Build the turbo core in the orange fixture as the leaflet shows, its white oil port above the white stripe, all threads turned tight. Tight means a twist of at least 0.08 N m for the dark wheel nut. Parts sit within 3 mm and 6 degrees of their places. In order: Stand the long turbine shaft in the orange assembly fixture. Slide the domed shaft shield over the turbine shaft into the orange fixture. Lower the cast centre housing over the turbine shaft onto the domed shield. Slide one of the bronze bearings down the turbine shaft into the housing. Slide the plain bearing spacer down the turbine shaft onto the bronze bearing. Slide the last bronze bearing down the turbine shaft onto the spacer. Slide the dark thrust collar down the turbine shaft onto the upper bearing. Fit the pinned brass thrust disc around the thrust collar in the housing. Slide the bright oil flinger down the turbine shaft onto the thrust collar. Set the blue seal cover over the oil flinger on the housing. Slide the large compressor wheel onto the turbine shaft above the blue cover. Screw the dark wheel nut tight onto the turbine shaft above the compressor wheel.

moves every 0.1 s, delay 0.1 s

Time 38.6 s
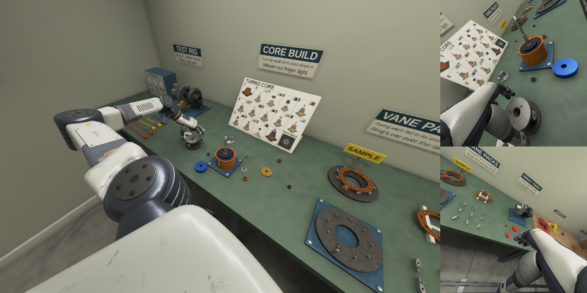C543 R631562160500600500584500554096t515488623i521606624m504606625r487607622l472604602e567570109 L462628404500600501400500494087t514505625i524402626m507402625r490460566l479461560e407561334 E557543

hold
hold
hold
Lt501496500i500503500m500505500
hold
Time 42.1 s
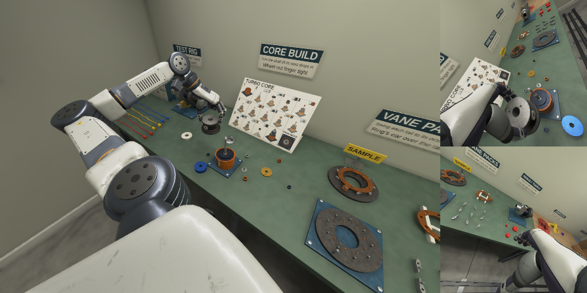C543 R631562160500600500584500554096t515488623i521606624m504606625r487607622l472604602e566570109 L492583381500600501400500507064t515492625i524413626m506413625r490457556l478458551e408557335 E557543

L528497478
L518499485500501500500
L510499491
L506499495
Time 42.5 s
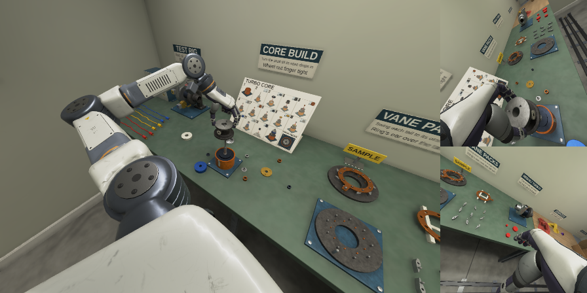C543 R631562160500600500584500554096t515488623i521606624m504606625r487607622l472604602e566570109 L504582372500600500401500510064t515492625i524413625m506413625r490457556l478458551e411555339 E557543

hold
hold
L500497499
hold
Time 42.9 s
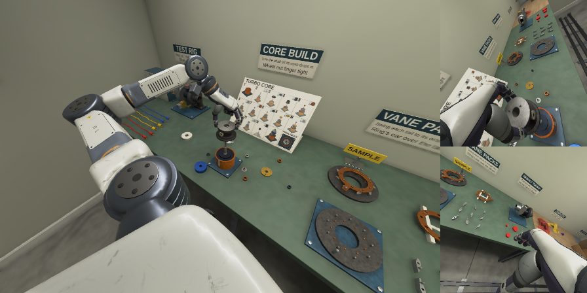C543 R631562160500600500584500554096t515488623i521606624m504606625r487607622l472604602e566570109 L506583371500600500401500510064t515492625i523413625m506413625r490457556l478458551e412555340 E557543

hold
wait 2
L500496498
hold
hold
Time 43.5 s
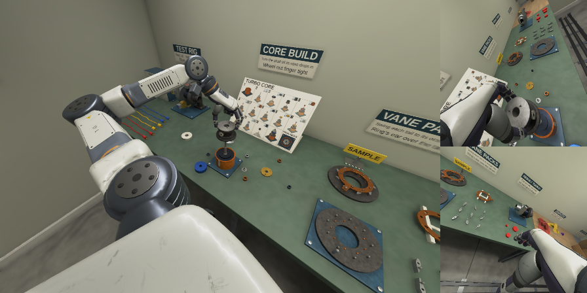C543 R631562160500600500584500554096t515488623i521606624m504606625r487607622l472604602e566570109 L506583370500600500401500510064t515492625i523413625m506413625r490457556l478458551e412555340 E557543

hold
L499498499501500500500
L499502499502500500500
L499511498
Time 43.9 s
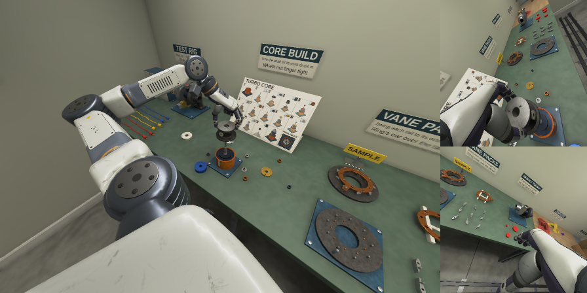C543 R631562160500600500584500554096t515488623i521606624m504606625r487607622l472604602e566570109 L506583370500600501401500510064t515492625i523413625m506413625r490457556l478458551e412555340 E557543

L500520499t501465493i498517499m501518496
L500526499e497503496
L500528499
L500528499
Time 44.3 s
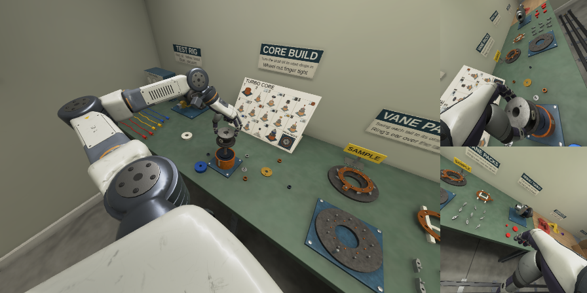C543 R631562160500600500584500554096t515488623i521606624m504606625r487607622l472604602e566570109 L506593370500600502401500510064t515492625i524413625m506413625r490457556l478458551e411555338 E557543

L500528499
L500527499
L500524499
L499518499
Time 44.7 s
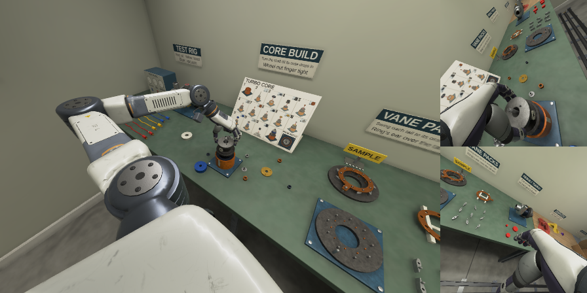C543 R631562160500600500584500554096t515488623i521606624m504606625r487607622l472604602e567570109 L506606370500600502401500510064t514492625i524413625m506413625r490457556l478458551e410555337 E557543

L500512499
L500505499
L500501499
hold
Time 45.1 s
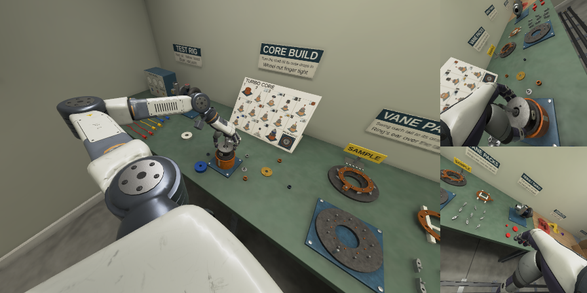C543 R631562160500600500584500554096t515488623i521606624m504606625r487607622l472604602e567570109 L506611370500600502401500510064t514492625i524413625m506413625r490457556l478458551e410554338 E557543

L500498499
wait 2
L500500499t500482499i499509500m500510499
Lt501500500i500501500m500501500
L500499500t500502500i500498500m500498500
Lt500504500i500495500m500496500
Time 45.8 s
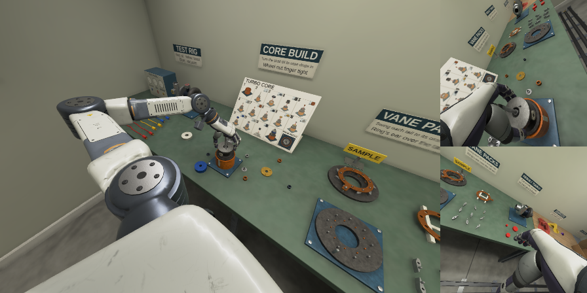C543 R631562160500600500584500554096t515488623i521606624m504606625r487607622l472604602e567570109 L506612370500600502401500510067t514494625i524412625m506412625r490457556l478458551e410554338 E557543

Lt500511499i500489500m500490500r500501502l500501501
Lt500511499i500490500m500489500r500503503l500502505
Lt501507500i500496500m500494500r500502506l500501504
Lt501501500m500499500r500501504l501502504
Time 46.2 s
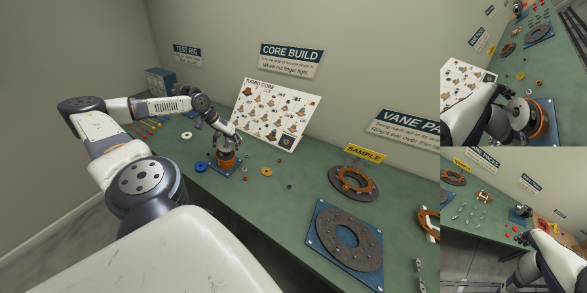C543 R631562160500600500584500554096t515488623i521606624m504606625r487607622l472604602e567570109 L506611371500600502401500510087t514504624i524401626m506402626r490459558l478460553e410554338 E557543

Ll501501504
Lt500498500m500501500r500500502l501501504
L499496500r500500502l500499503
L500489500r500500502l500500502
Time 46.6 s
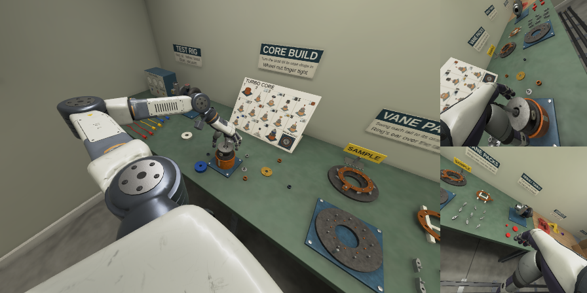C543 R631562160500600500584500554096t515488623i521606624m504606625r487607622l472604602e567570109 L506611371500600502401500510085t515503624i524403626m506403626r490459562l479461558e410554338 E557543

L500479499r500500502
L500471499r500500502
L500468500r500500502e501504500
L500470500
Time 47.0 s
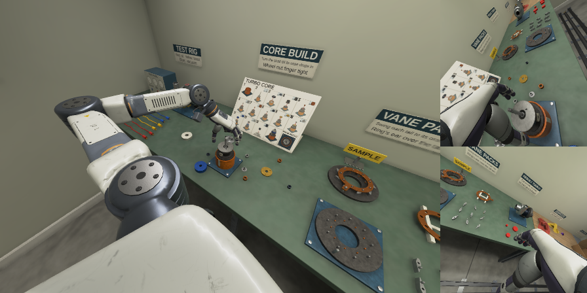C543 R631562160500600500584500554096t515488623i521606624m504606625r487607622l472604602e567570109 L506600370500600502401500510085t515503624i524403626m506403626r490459565l478461559e410555338 E557543

L500475501
L500484500
L500491500
L500496500
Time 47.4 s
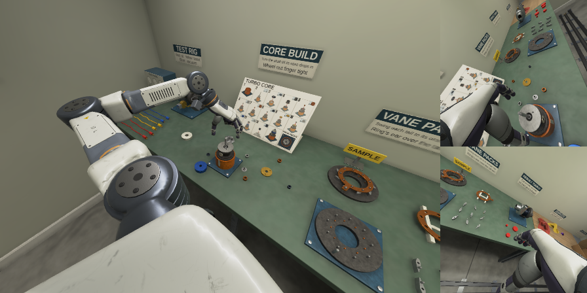C543 R631562160500600500584500554096t515488623i521606624m504606625r487607622l472604602e566570109 L506593370500600502401500510085t515503624i524403626m506403626r490459566l479461559e410555338 E557543

hold
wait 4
L501500501
hold
hold
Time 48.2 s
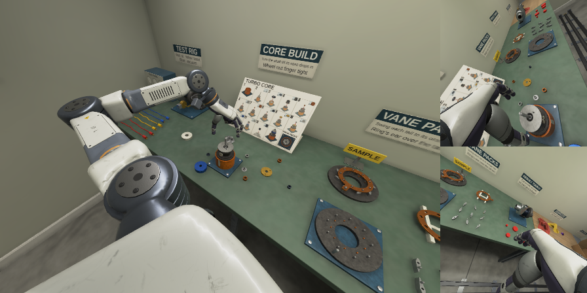C543 R631562160500600500584500554096t515488623i521606624m504606625r487607622l472604602e566570109 L506592371500600502401500510085t515503624i524403626m506403626r490459566l479461559e410555338 E557543

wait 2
Lt500501500i499499500m500506499
Lt500504500i496496500m499528492
Lt500507500i493493499m499548470
Lt500507499i493493498m500545455
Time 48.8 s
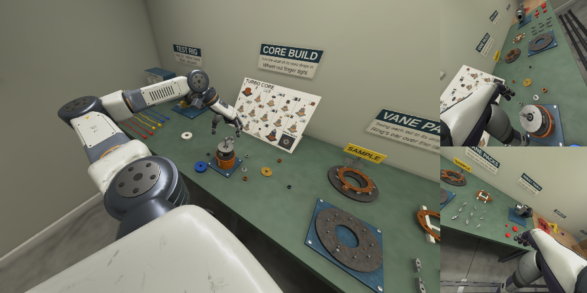C543 R631562160500600500584500554096t515488623i521606624m504606625r487607622l472604602e566570109 L506592371500600502401500510083t515505624i523401626m506412624r490459566l479461559e411555338 E557543

Lt500505499m501526462
Lm501507480
Lm501502493
Lm500500495
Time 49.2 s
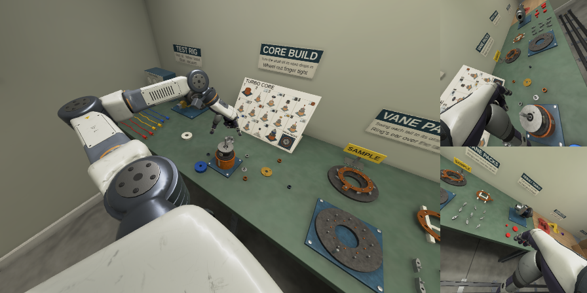C543 R631562160500600500584500554096t515488623i521606624m504606625r487607622l472604602e566570109 L506592371500600502401500510071t515512623i516394624m506456579r490459566l479461559e411555338 E557543

L500500499t500495501i499505501
L504497495500498500500t500489501i499511501
L509495490499496500500t500487501i500512501
L517501483497493500500t500488499i500513495
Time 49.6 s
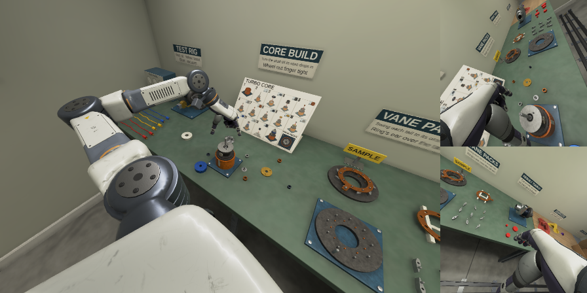C543 R631562160500600500584500554096t515488623i521606624m504606625r487607622l472604602e567570109 L507592369500600502400500508060t515505624i515403625m506456575r490459566l479461559e411555339 E557543

L523511477496490500500t500489493i500513488
L525520475495487500500t500488485i501514483
L524524475494485500500t500489484i501511487
L520527478494484499500t501490488i502510493
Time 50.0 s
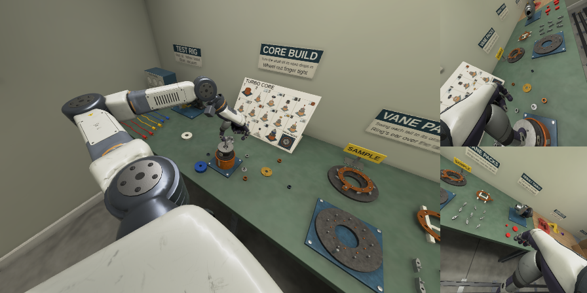C543 R631562160500600500584500554096t515488623i521606624m504606625r487607622l472604602e566570109 L515596361500600497400500496038t515491618i515419614m506456575r490459566l479461559e413554341 E557543

L518529480494484498500t501493496i500499500
L516531483494484498500t500494498i500503499m500500498r500500499l500500499
L515533485494483498500t500496499i500504500m500500499r500500501l501500500
L513536487494483497500t500497499
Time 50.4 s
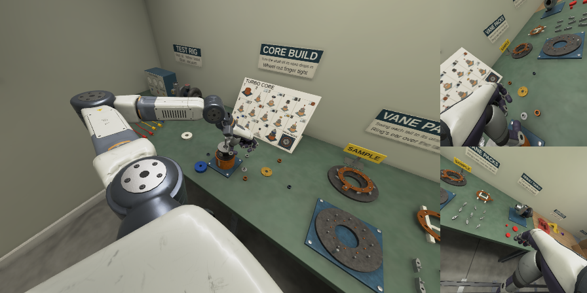C543 R631562160500600500584500554096t515488623i521606624m504606625r487607622l472604602e567570109 L523608353503599488404500473025t516480607i516425608m506456574r490459566l478461559e416553344 E557543

L511539488494484497500m500500501r500500501l500500501
L507541491495486497500t501499500
L505540494496488497500t501499500
L502533497497491498500t501497499i501505498m500500499r500500499l500500499
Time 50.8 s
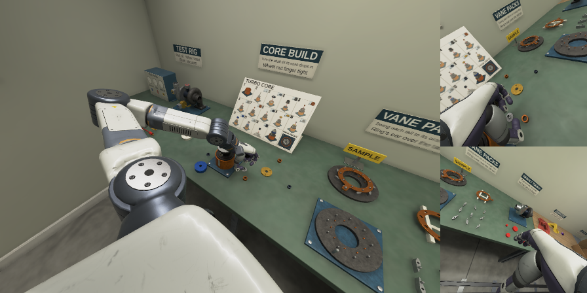C543 R631562160500600500584500554096t515488623i521606624m504606625r487607622l472604602e566570109 L527624347510598481412500453019t516477606i517430608m506456574r490459566l479461560e421553348 E557543

L501524499499495499500t501491497i502510496m500500497r500500497l501500497
L500516500t500499500i500499500m501500500r500501500l501500500
L500509501t499502501m500500501r500500501
L500504501
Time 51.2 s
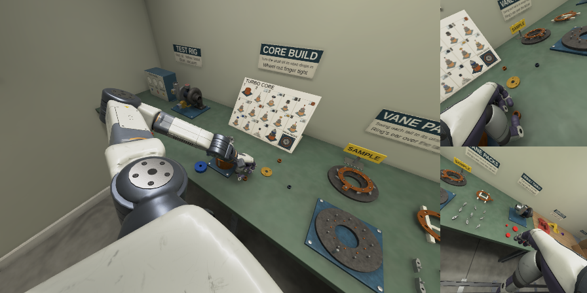C543 R631562160500600500584500554096t515488623i521606624m504606625r487607622l472604602e566570109 L528635346513597480416500445010t518471605i518437605m506457572r490460564l479461558e425555351 E557543

hold
Lt500501500
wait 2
L500505500
L499510499
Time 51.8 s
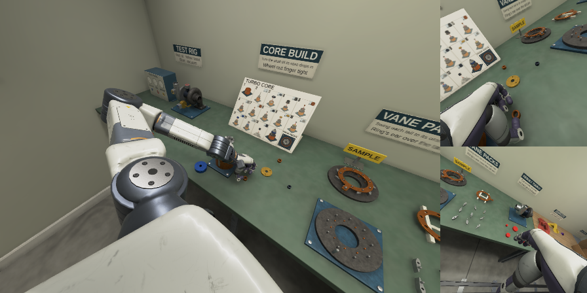C543 R631562160500600500584500554096t515488623i521606624m504606625r487607622l472604602e566570109 L528636347513597480416500445017t517476606i517430607m506456574r490460566l479461560e426555352 E557543

L499511499
L500507500
hold
L500501500
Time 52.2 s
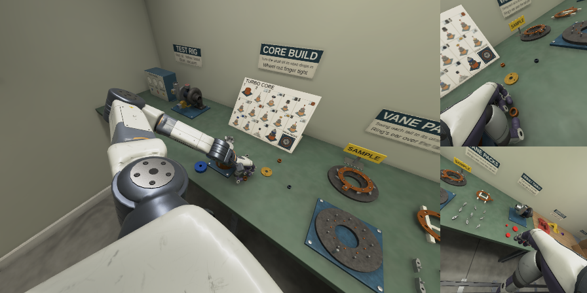C543 R631562160500600500584500554096t515488623i521606624m504606625r487607622l472604602e566570109 L528639346513597480416500445017t517476606i517430607m506456574r490460566l479461560e427555352 E557543

hold
hold
Lt501495500i501505500
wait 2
Li500505500
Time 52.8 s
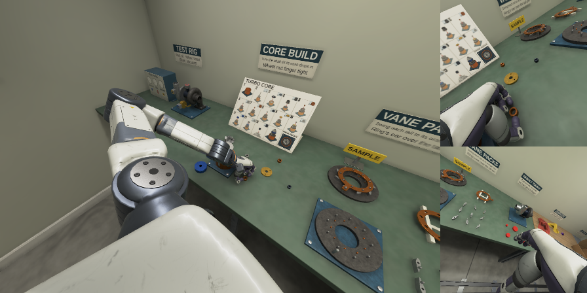C543 R631562160500600500584500554096t515488623i521606624m504606625r487607622l472604602e566570109 L528640346513597480416500445012t517473606i518434607m506456574r490460566l479461560e428556353 E557543

Lt500499500
Lt499503500i500505500
Lt499504500i500505500
hold
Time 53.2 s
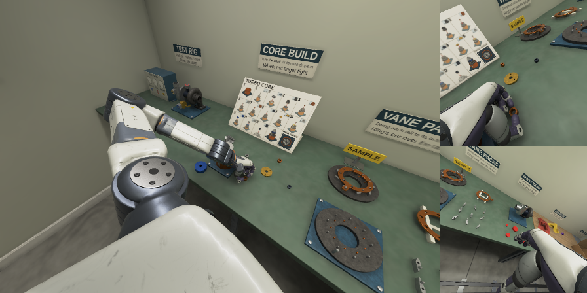C543 R631562160500600500584500554096t515488623i521606624m504606625r487607622l472604602e566570109 L528640346513597480416500445008t518471606i518438608m506457574r490460566l479461560e428556353 E557543

Li501505500
Li500505500
Li500505500
Li500501500
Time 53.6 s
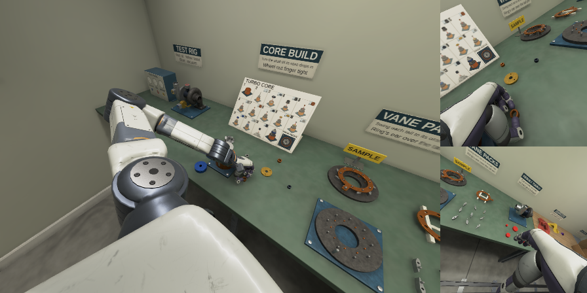C543 R631562160500600500584500554096t515488623i521606624m504606625r487607622l472604602e566570109 L528640346513597480416500445009t517475606i518444608m506457574r490460566l479461560e428556353 E557543

Lt500497499i500502498r500500499l500500499
Lt501494498i501504497m500500497r500500497l500500498
L500498500t501494498i501505497l501500497
L500495500i501506496m500500497r500500497
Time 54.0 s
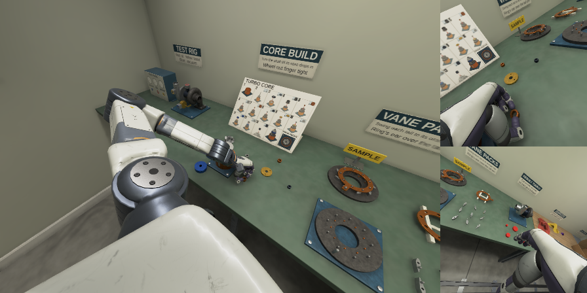C543 R631562160500600500584500554096t515488623i521606624m504606625r487607622l472604602e566570109 L528640346513597480416500445009t517474607i518443608m506456573r490460565l479461559e428556353 E557543

L500492500m500500497r500500497l501500497
L500489500t499497498m500500497
L500484500500501500500m500500497r500500497l500500498
L500478501500503500500m500500497r499500497l500500498
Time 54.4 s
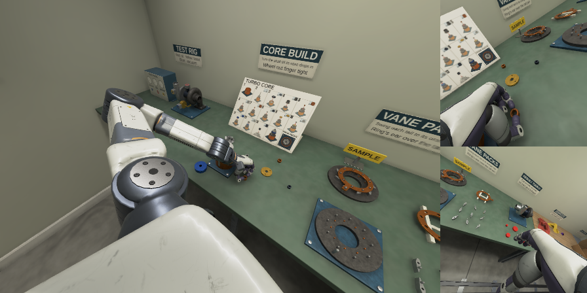C543 R631562160500600500584500554096t515488623i521606624m504606625r487607622l472604602e566570109 L528637346513597480416500445008t518472607i518442609m506456569r491460562l480461555e426555352 E557543

L499470503500507500500e486498491
Re500498500 L497463504499511501500m500500497r500499497l500499498e484499488
L495459506499514500500
L492459509500516500500
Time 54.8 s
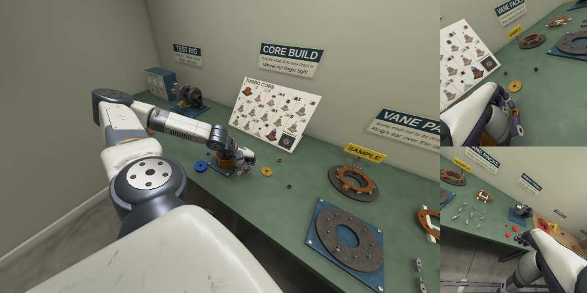C543 R631562160500600500584500554096t515488623i521606624m504606625r487607622l472604602e566570109 L527622348510597478411500455008t518472608i518442609m506456565r490459558l479461553e419553347 E557543

L489462511500517500500t498497497m500499498r499499499l500499499
L488463513500517500500
L486466516499517500500
L483468519499518500500r500499499l500499499
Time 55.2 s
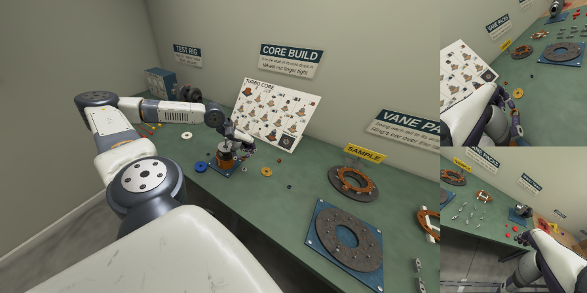C543 R631562160500600500584500554096t515488623i521606624m504606625r487607622l472604602e566570109 L523609352506597477403500474008t518472607i518442609m506456563r490459557l479459552e416553344 E557543

L480472521500518500500
L477475525500517500500
L476481526500515500500
L477489524500511500500
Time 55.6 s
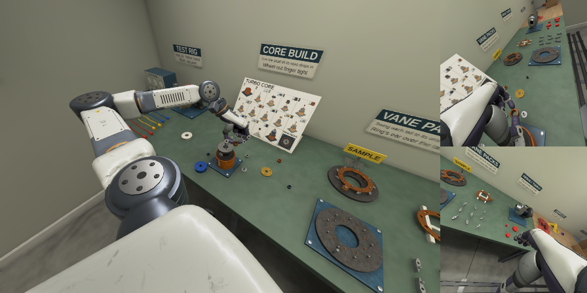C543 R631562160500600500584500554096t515488623i521606624m504606625r487607622l472604602e566570109 L515596361500597476400500499008t517472607i518442609m506455563r490458556l478458551e415553343 E557543

L482497519500508500500e502503501
L488501513500505501500e502503501
L493502508e501502501
L496502504500501501500
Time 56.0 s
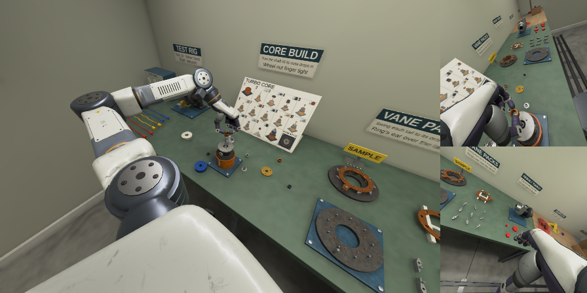C543 R631561160500600500584500554096t515488623i521606624m504606625r487607622l472604602e567570109 L507593369497597476401500512008t517472607i518442609m506455563r490458556l478458551e416554344 E557543

L498502502
hold
L500500500
hold
hold
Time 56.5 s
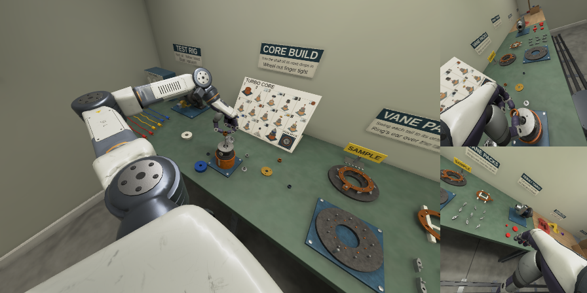C543 R631561160500600500584500554096t515488623i521606624m504606625r487607622l472604602e567570109 L506594370497597476401500512008t517472607i518442609m506455563r490458556l478458551e416554344 E557543

L502502500500500499500
L503505500
L503515500
L501525500
L500531500
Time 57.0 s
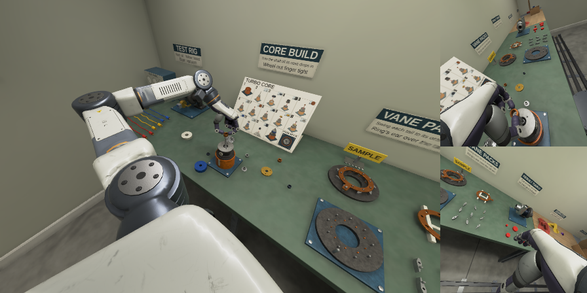C543 R631561160500600500584500554096t515488623i521606624m504606625r487607622l472604602e567570109 L507596370497597476401500512008t517472607i518442609m506455563r490458556l478458551e416554344 E557543

L500531500
L500523500
L500515500
L500508500500500500500
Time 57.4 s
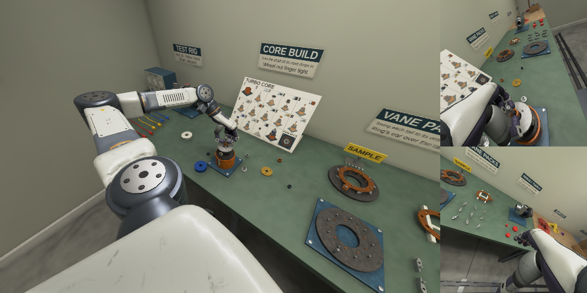C543 R631561160500600500584500554096t515488623i521606624m504606625r487607622l472604602e567570109 L507608370497597476401500512008t517472607i518442609m506455563r490458556l478458551e417553344 E557543

L500506500
L500505500
L500505500
hold
